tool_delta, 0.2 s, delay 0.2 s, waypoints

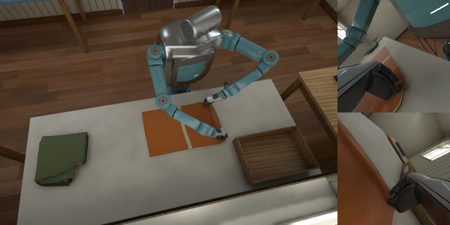R 370 1192 409, 22 95 -20, 96 -17 23, 2, tips 15 42 122, 21 58 124, 4 58 124. L 315 1192 666, -10 100 -2, 97 10 20, 1, tips 17 -41 122, 23 -57 125, 5 -58 124. Base. Camera 1208, 2 89 45, 100 -3 0

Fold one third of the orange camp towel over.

R500500499501500500498t503525488i499482492m501491496 L501499499498500500499t502476489i497517493m500507497 B501500500
